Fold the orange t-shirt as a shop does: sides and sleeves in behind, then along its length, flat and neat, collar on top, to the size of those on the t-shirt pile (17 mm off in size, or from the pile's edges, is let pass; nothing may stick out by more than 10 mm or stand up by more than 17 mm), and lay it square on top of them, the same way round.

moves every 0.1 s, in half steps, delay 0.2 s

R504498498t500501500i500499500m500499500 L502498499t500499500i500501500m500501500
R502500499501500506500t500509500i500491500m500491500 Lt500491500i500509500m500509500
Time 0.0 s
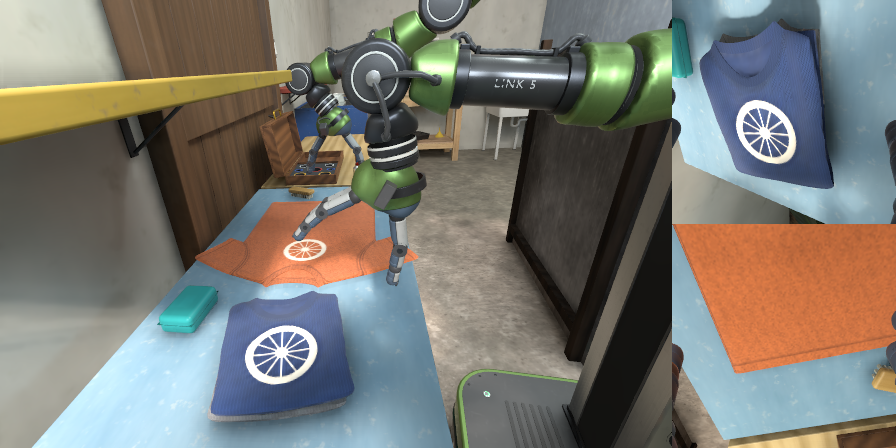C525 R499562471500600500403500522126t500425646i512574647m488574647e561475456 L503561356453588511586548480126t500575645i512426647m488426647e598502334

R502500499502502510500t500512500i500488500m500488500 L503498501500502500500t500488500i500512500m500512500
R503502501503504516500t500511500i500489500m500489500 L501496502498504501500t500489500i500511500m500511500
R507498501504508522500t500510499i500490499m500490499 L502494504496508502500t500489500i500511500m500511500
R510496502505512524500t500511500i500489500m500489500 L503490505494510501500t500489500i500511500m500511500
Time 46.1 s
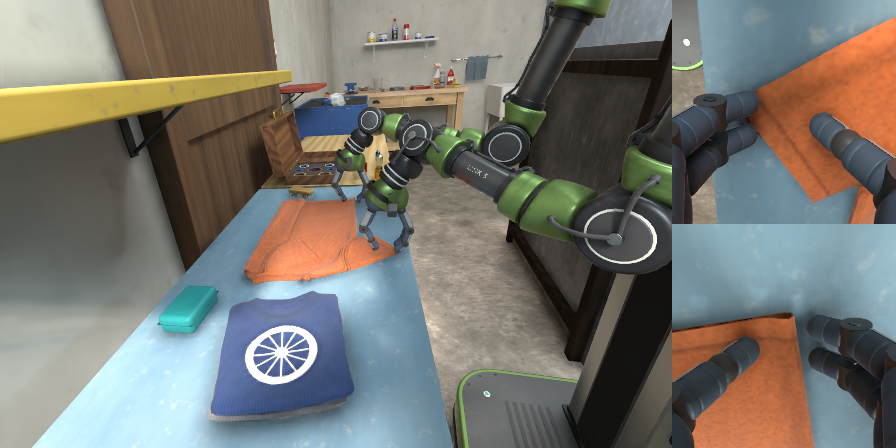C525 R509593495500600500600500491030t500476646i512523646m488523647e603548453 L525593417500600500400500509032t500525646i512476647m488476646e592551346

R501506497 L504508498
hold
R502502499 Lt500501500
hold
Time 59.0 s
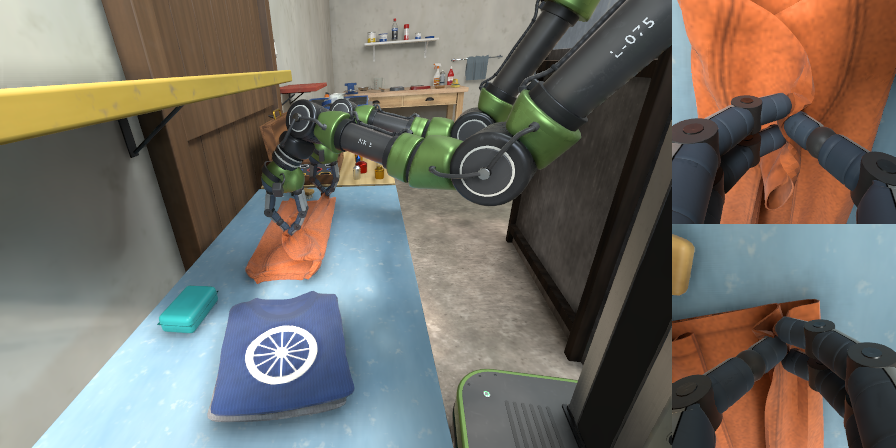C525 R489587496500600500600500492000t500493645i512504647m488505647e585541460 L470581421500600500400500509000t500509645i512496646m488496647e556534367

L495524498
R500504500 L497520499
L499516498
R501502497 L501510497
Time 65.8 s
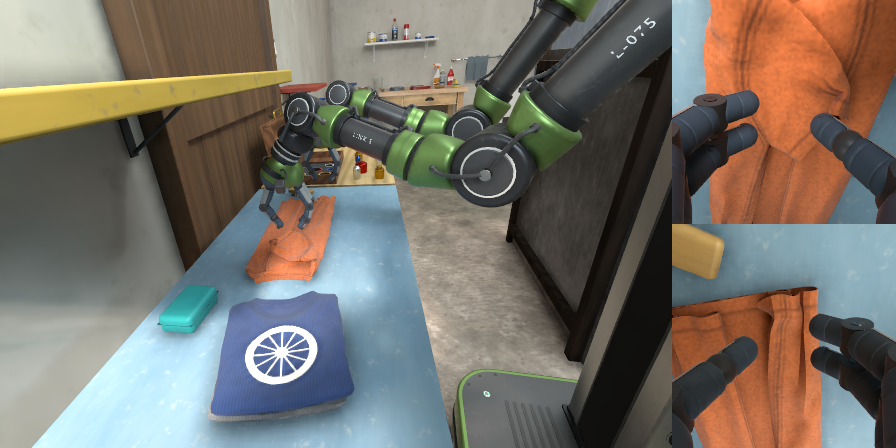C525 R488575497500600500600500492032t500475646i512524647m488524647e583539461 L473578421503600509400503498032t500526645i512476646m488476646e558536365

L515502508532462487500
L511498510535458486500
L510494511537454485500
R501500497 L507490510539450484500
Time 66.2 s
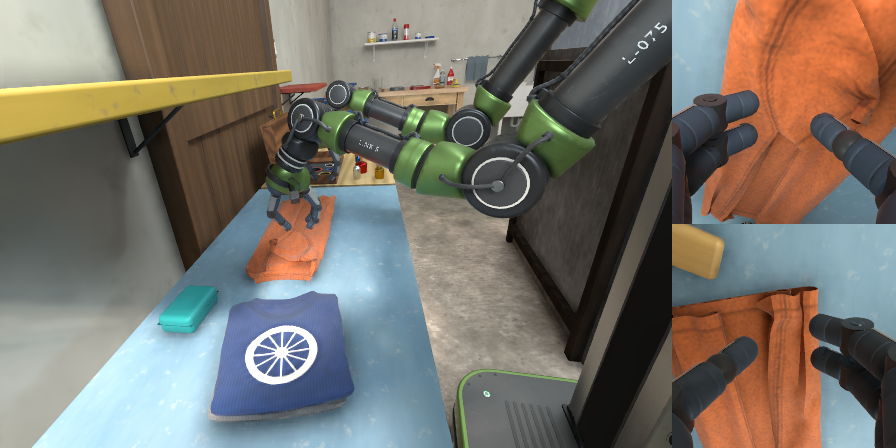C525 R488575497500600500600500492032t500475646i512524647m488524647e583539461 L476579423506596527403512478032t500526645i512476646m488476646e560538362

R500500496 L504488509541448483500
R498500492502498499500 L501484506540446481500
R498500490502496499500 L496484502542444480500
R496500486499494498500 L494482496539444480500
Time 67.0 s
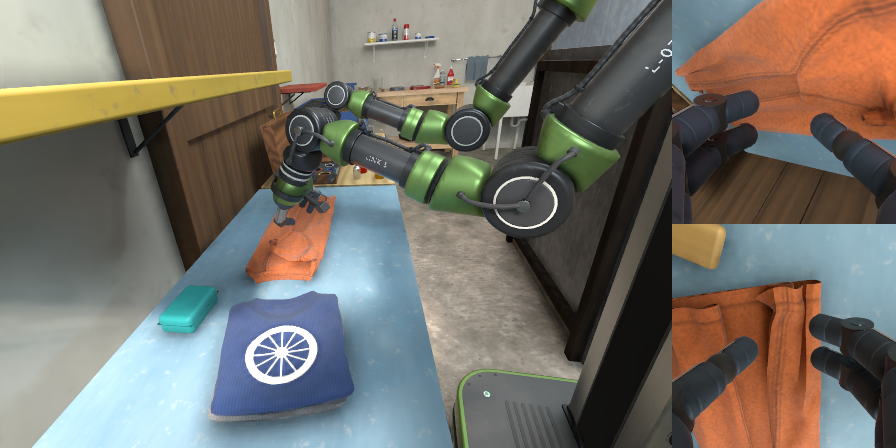C525 R487575494501600500600499496032t500475646i512524647m488524647e581539460 L476574426492572569439551439032t500526645i512476646m488476646e565542355

R491502471499486498500 L484480475534442478500
R487502468499486498500 L485480472533442476500
R487504467499484498500 L482482466533442476500
R487502467499482498500 L481484465531444477500
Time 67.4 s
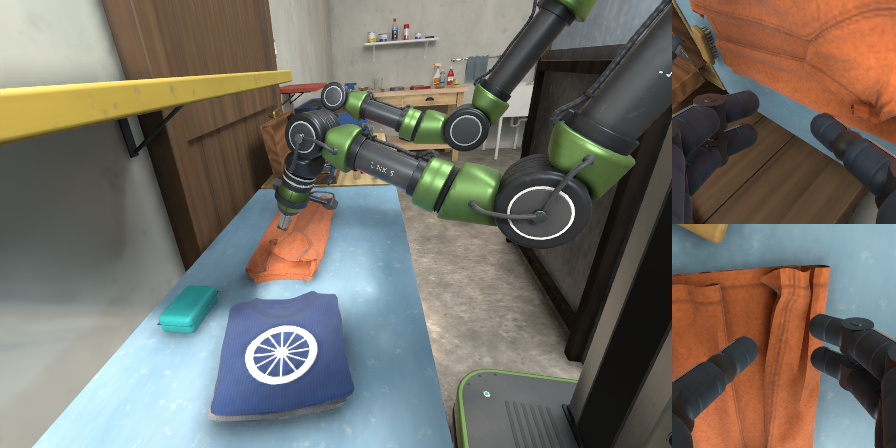C525 R485576490502600500600498503032t500475646i512524647m488524647e580538459 L472570423475559577469570436032t500526645i512476646m488476646e567544351

R488502464499482498500 L482484462531444477500
R488502459501480497500 L483486459530444475500
R487504458501480497500 L484488457530444475500
R486502456499480498500 L484490457528444476500
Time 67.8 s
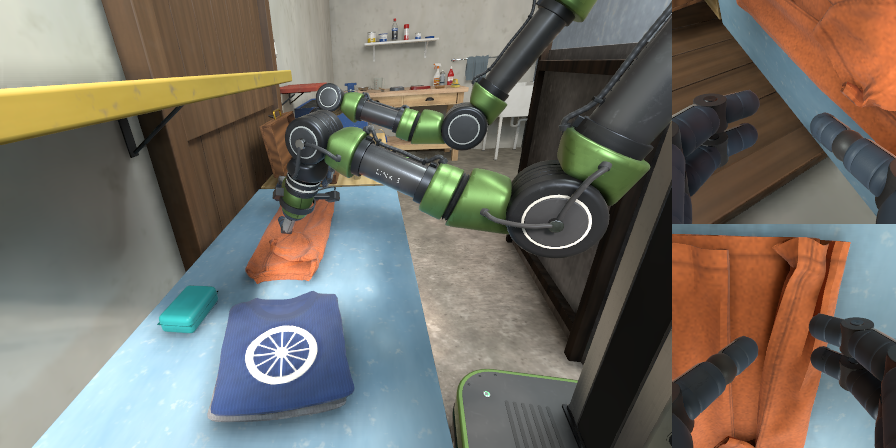C525 R482577484504600500599496514032t500475646i512524647m488524647e578537458 L468567417456549575502584446032t500526645i512476646m488476646e569545348

R486504456499478498500 L486492456528446474500
R486502456499478498500 L489496457528446474500
R485502454499478498500 L493498457527446472500
R486502451497478499500 L493500457525446473500
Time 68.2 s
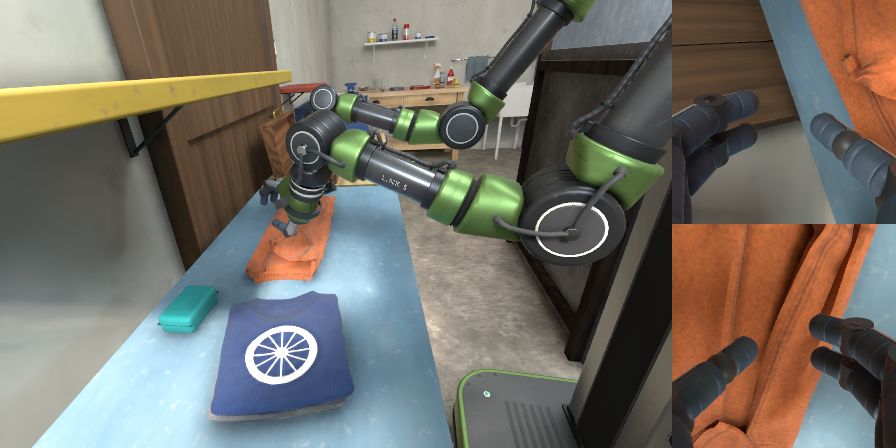C525 R480578476505600501596495526032t500475646i512524647m488524647e575536456 L465566409439545565530589467032t500526645i512476646m488476646e571546346

R487502449497476499500 L496500458525448473500
R487502449497476499500 L499502461524448471500
R487502449499476498500 L503506463524448471500
R489502448500476500500 L503506468523450469500
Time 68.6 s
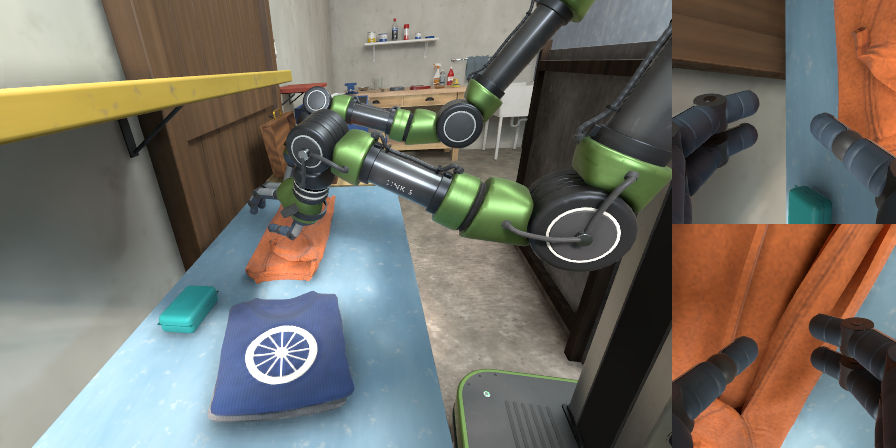C525 R477579468506600500592494540032t500475646i512524647m488524647e573535454 L463566401428547551552585494032t500526645i512476646m488476646e573547344

R491502447498476501500 L505508469523450469500
R491502449498476501500 L508510474523452469500
R491500449497476499500 L511512477523452469500
R491500449497478499500 L514512482521452468500
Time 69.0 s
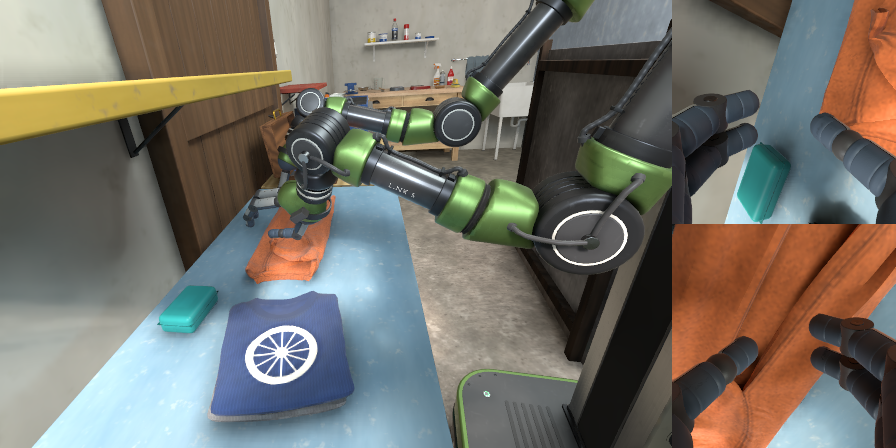C525 R474579459506600501585494553032t500475646i512524647m488524647e570533451 L463568395424555535564573524032t500526645i512476646m488476646e573547344

R491500449498478501500 L516512486521452468500
R491502449498478501500 L519514489520454467500
R494500450498478501500 L524516491521454466500
R494500450496478500500 L530516493521456464500
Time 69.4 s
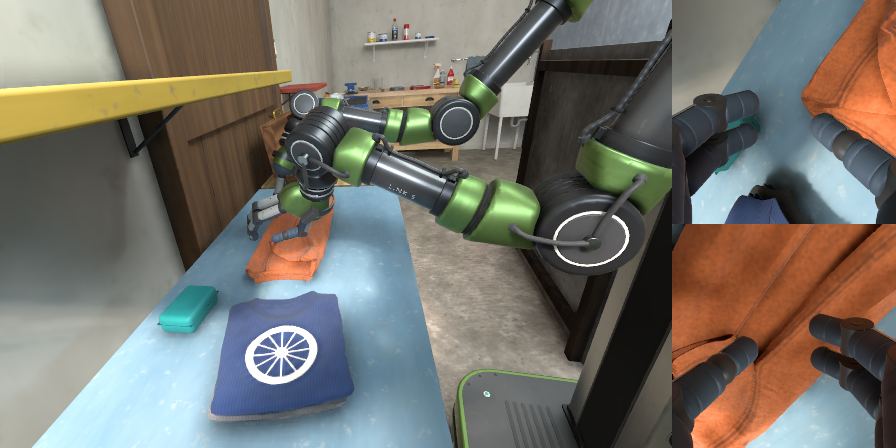C525 R473580450507600501577495564032t500475646i512524647m488524647e568532449 L466570392428566520565556551032t500526645i512476646m488476646e573547344

R496500453496480502500 L532516494520456462500
R496498453498480501500 L536516496517456461500
R498498454498480501500 L539516499517456461500
R498498457498482501500 L543514502517458461500
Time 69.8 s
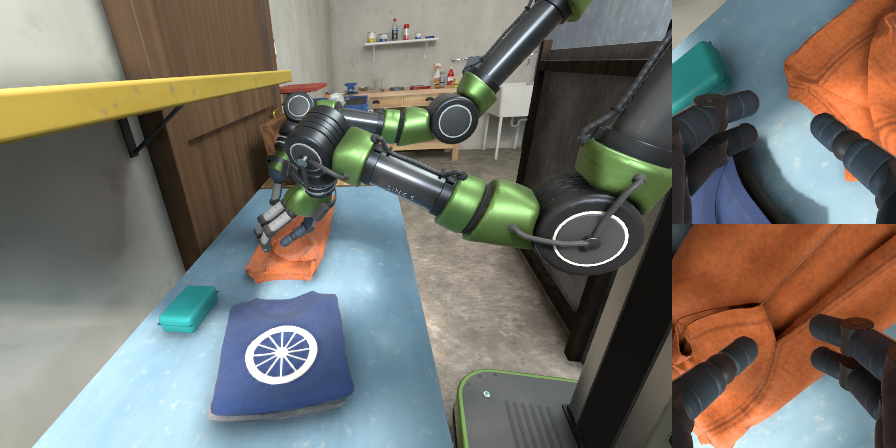C525 R471580441506600500568496574032t500475646i512524647m488524647e566530446 L471574390440579511558534574032t500526645i512476646m488476646e573547344

R499500461496484502500 L543512502515460462500
R500500462496484502500 L542508505514464465500
R501498464496484502500 L540506506513468465500
R500498467498486501500 L536504507510472469500
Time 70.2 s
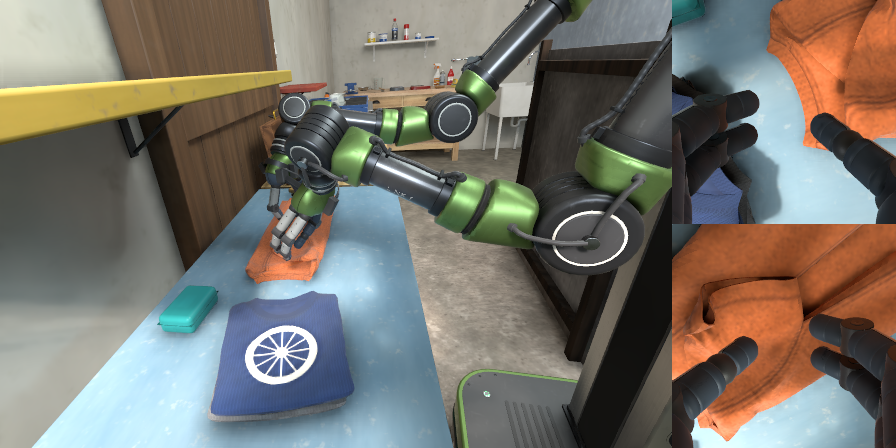C525 R471580434506600499559497581032t500475646i512524647m488524647e564529444 L478577390458590506542514589032t500526645i512476646m488476646e573547344

R501498469498488501500 L534504506509476472500
R501498473498490501500 L529502506507480477500
R502498477498490501500 L527500505506482480500
R502498481498492501500 L522500505506486484500
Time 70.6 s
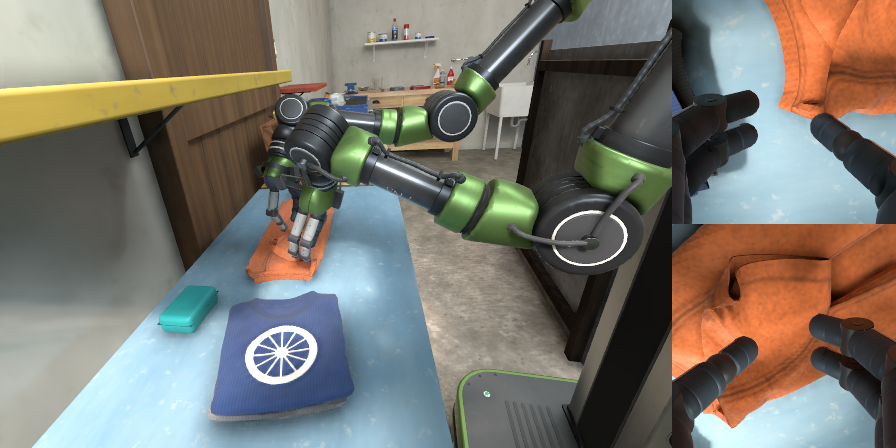C525 R470580428505600499552498585032t500475646i512524647m488524647e563528442 L485578392474596506528501596032t500526645i512476646m488476646e573547344

R502498486498494501500 L518498505505488487500
R502498490 L512498503505492491500
R501498493500498500500 L510498502502494495500
R503498496500498500500
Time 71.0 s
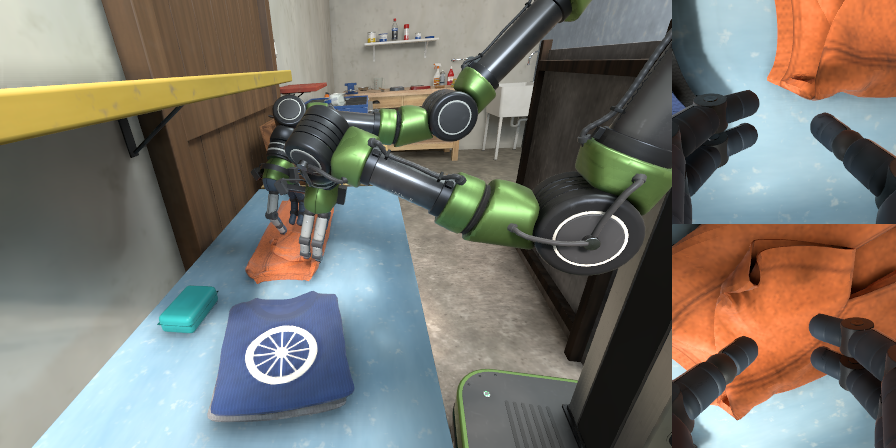C525 R470580425505600498548499588032t500475646i512524647m488524647e563528441 L488578392483598507519496598032t500526645i512476646m488476646e573547344

hold
hold
hold
hold
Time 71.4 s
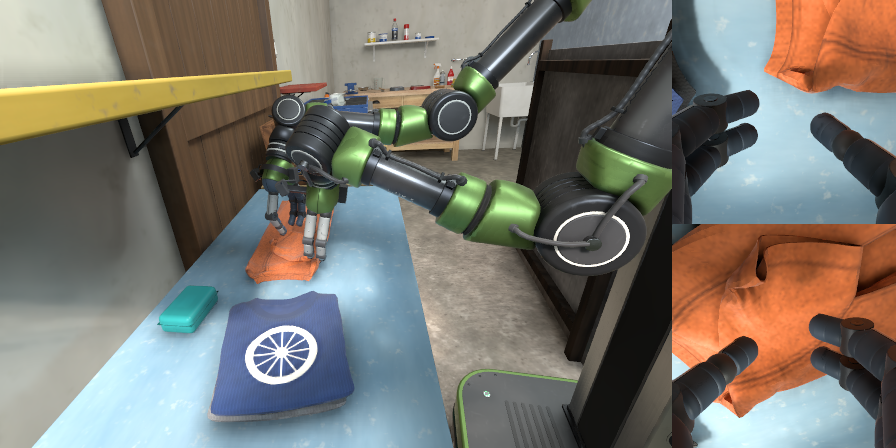C525 R470580424505600498547500588032t500475646i512524647m488524647e562528441 L489578393485599508517495598032t500526645i512476646m488476646e573547343

hold
hold
R501498502
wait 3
B500499501
B502493507
B505482517
R503500503 B508469530
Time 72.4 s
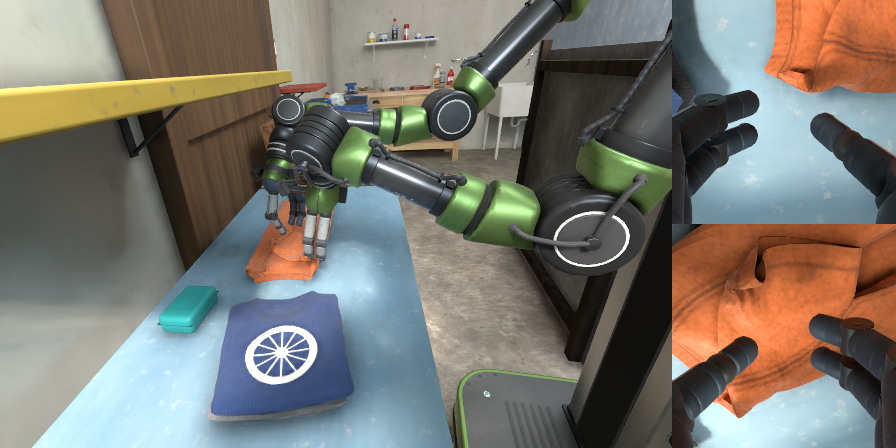C525 R470580424505600498547499588032t500475646i512524647m488524647e562527442 L489578393485599508517495598032t500526645i512476646m488476646e574547344

B511457542
B514448551
B517442556
B518439559
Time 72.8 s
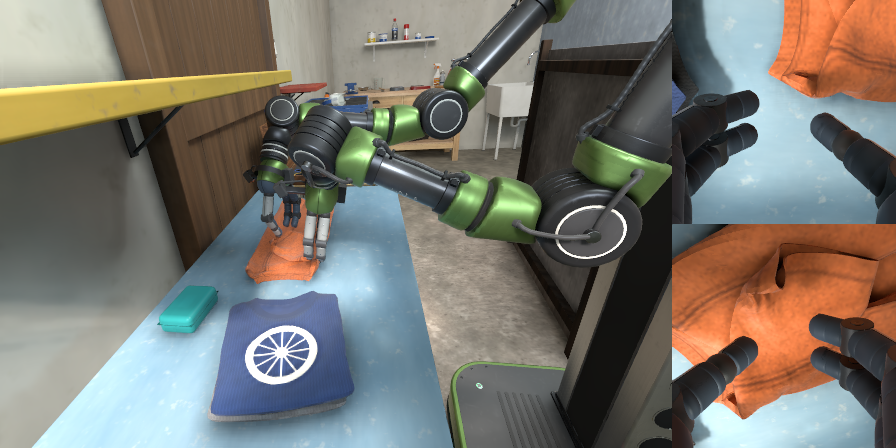C525 R466580422505600499538499593032t500475646i512524647m488524647e555528451 L488578393484599506508495600032t500526645i512476646m488476646e577547355

B518439560
B517442557
B515449551
B512458542
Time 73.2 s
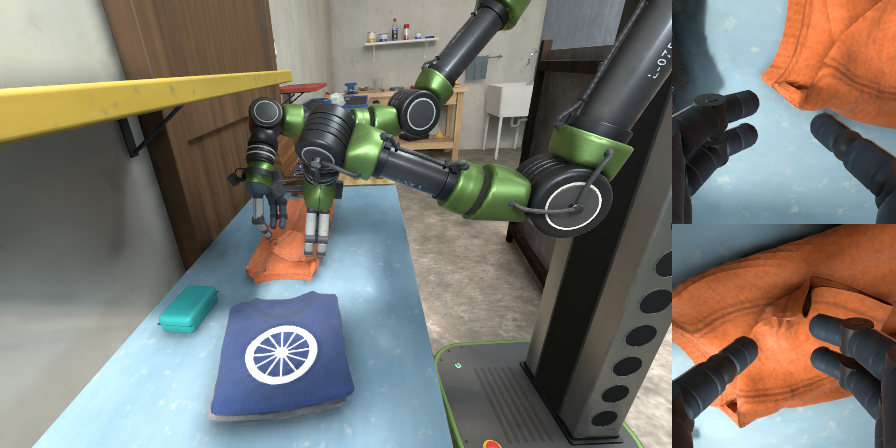C525 R459580420506600499521500598032t500475646i512524647m488524647e542527462 L486578395483599503490495599032t500526645i512476646m488476646e581547372

B508468532
B505480519
B502493508
hold
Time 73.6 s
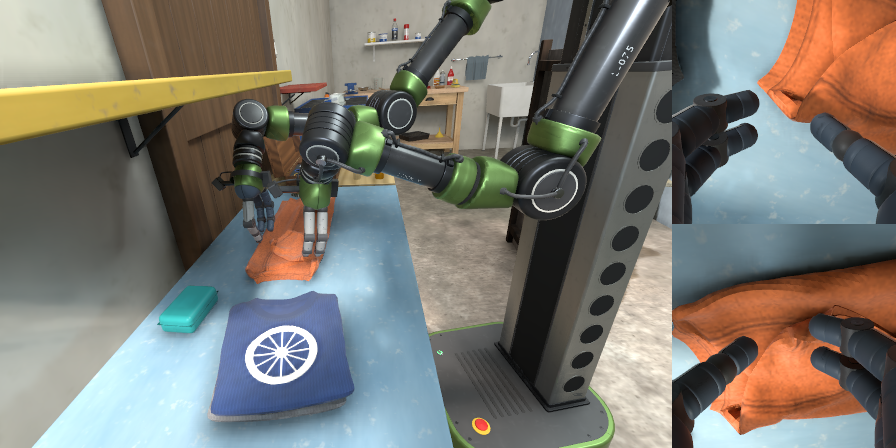C525 R455580418506600500510500600032t500475646i512524647m488524647e534528468 L485578396483599501479495598032t500526645i512476646m488476646e581547382

hold
hold
hold
hold
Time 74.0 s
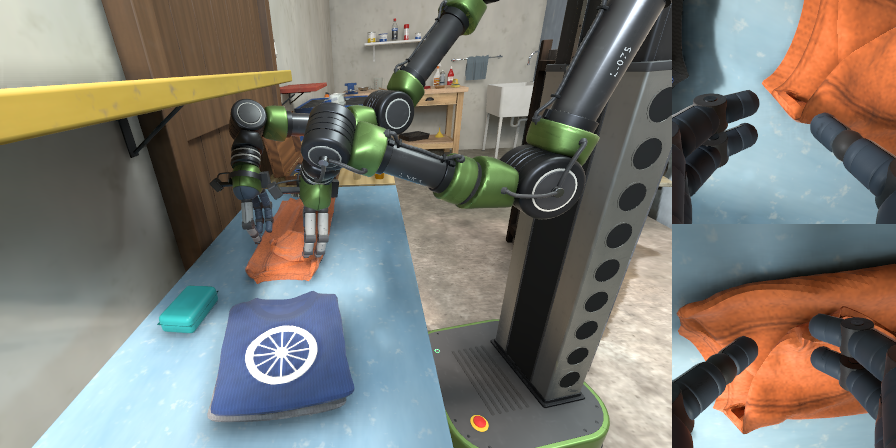C525 R455580416506600500509499600032t500475646i512524647m488524647e534528468 L485578394483599501478495597032t500526645i512476646m488476646e582547382

hold
hold
hold
hold
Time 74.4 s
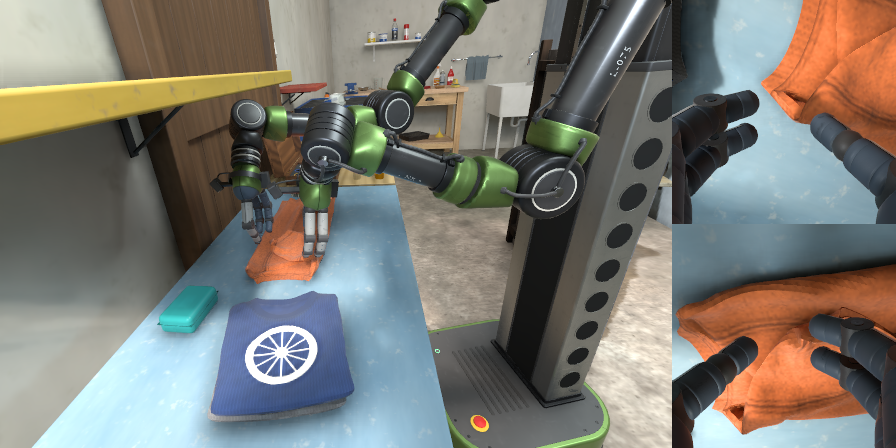C525 R455580417506600500509500600032t500475646i512524647m488524647e534528468 L485578395483599501478495597032t500526645i512476646m488476646e581547382

hold
hold
R502500496t500501500m500499500 Lt500503500i500496500m500496500
R502500490 L502500502
R499502478 L502504502500502500500
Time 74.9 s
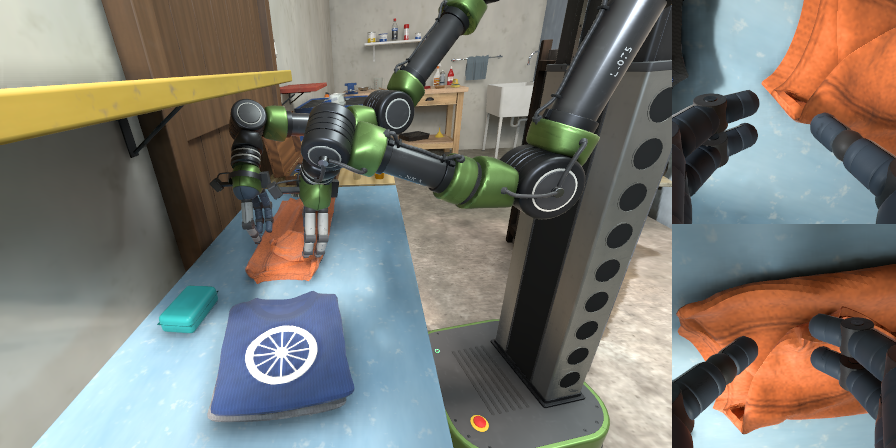C525 R455580417506600500509499600032t500475646i512524647m488524647e533528468 L485578395483599501478495597032t500526645i512476646m488476646e581547382

R497502468500500502500 L502506504500504500500
R496504460 L500508504
R498506454 L500508504498506500500
R496508450 L500510504
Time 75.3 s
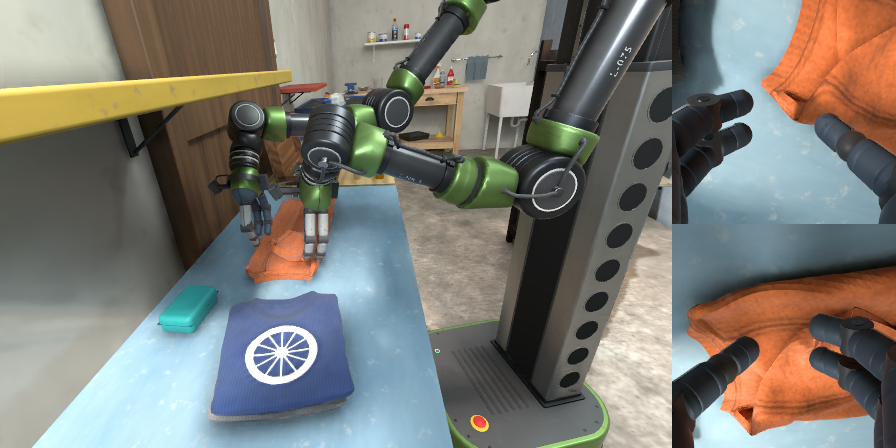C525 R454581413505600500509499600031t500476646i512524647m488523647e532525465 L485579395483599501479495598039t500529645i512472646m488472646e581547382

R496508448498500502500 L502510506498506502500
R496510450 L500512506500506502500
R498508456500498504500 L502512506500506500500
R498506462 L500512506500506500500
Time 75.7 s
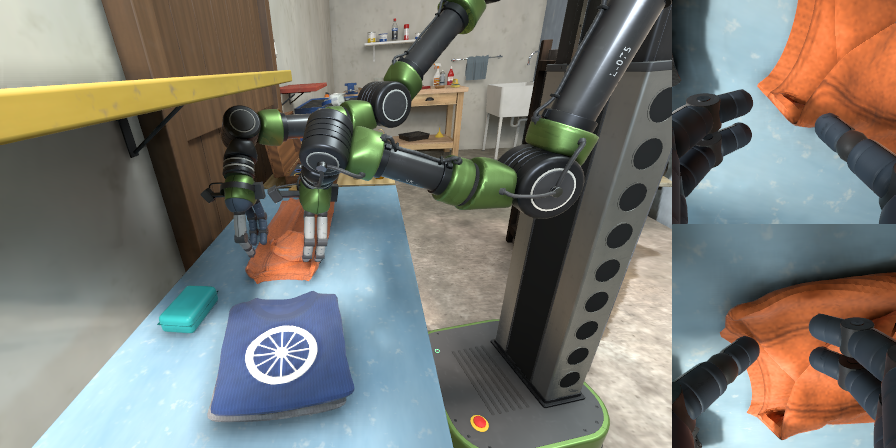C525 R453583404505600500509500600031t500476646i512524647m488523647e529520460 L484581396483598501483496598039t500529645i512472646m488472646e581547382

R499508472 L500510506498506500500
R499506482 L500508504
R502506492 L502508504500504500500
R502502498
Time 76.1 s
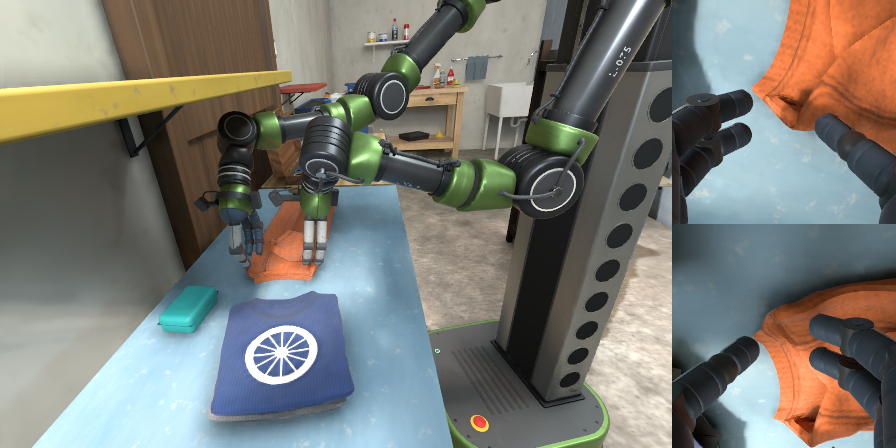C525 R453584397504600500508499600031t500476646i512524647m488523647e527516456 L484583397483598501486496599039t500529645i512472646m488472646e581547382

R502502502 L502504502500502500500
hold
hold
hold
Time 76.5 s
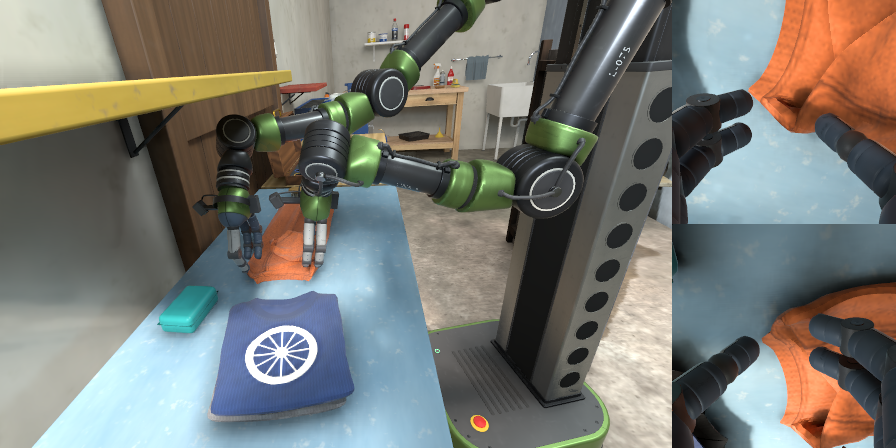C525 R452585396503600500508499600031t500476646i512524647m488523647e527515456 L484584397483599502488496599039t500529645i512472646m488472646e581547382

L502498502
hold
L502498504
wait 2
L500498502
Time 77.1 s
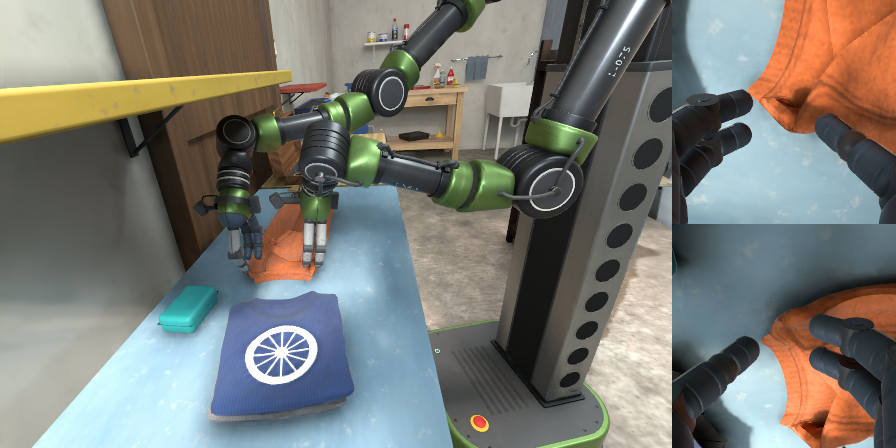C525 R452585396503600500508499600031t500476646i512524647m488523647e527515456 L484584397483599502488496599039t500529645i512472646m488472646e581547383

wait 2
R504500500 L502500502
R504502500 L502504502
R504508500498500500500 L502510500
R504510502 L502514500
